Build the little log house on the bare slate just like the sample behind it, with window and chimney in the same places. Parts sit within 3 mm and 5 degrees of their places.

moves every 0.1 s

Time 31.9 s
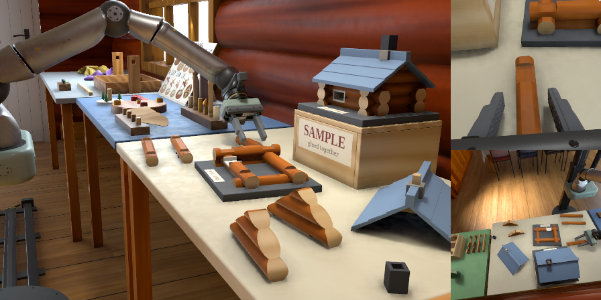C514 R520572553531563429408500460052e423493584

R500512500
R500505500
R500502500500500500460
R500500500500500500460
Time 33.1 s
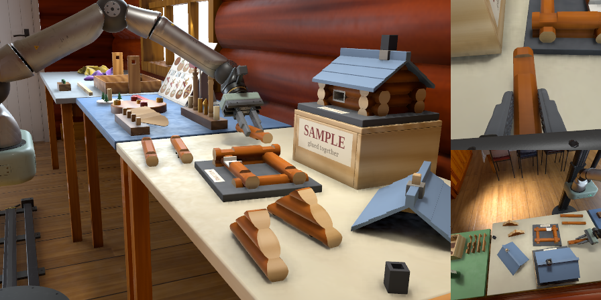C514 R520565552533563430410500457028e421489583

R510477473500488500500
R513484460500482500500
R513488453500477499500
R511492451500475499500
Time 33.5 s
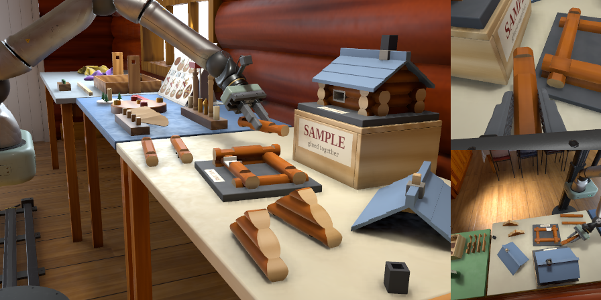C514 R525559536550563440423500436028e417478573

R508495452500474500500
R505497453500473500500
R503498454501472500500
R501500456501472500500
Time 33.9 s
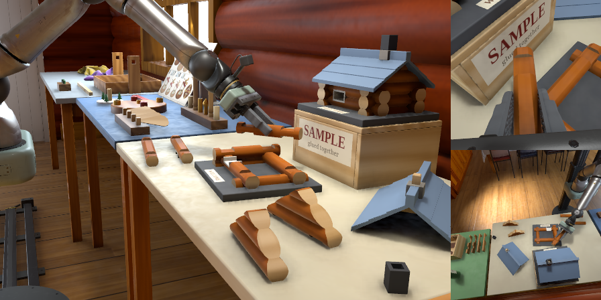C514 R528557513571563468459500409028e415471559

R500500455500472500500
R498501455500472500500e504504450
R497502453500473500500e505511447
R497503452500474500500
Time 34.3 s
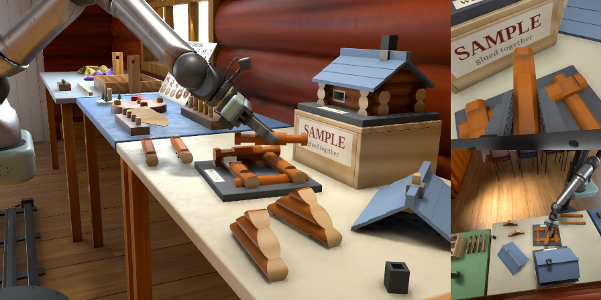C514 R527558493578563499499499400028e416473539

R496506453501476500500
R496507457501481500500
R497509466500486500500
R498510479500491500500
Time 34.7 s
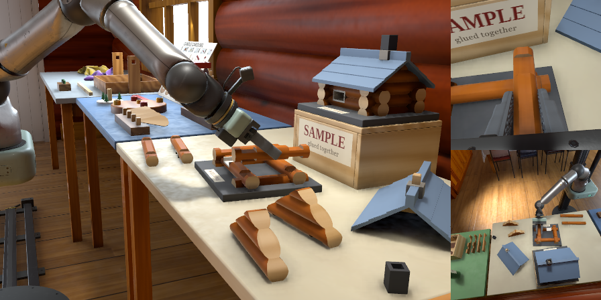C514 R525561476575563520525500403028e420485520

R499509489500495499500
R500505496
hold
R500500500
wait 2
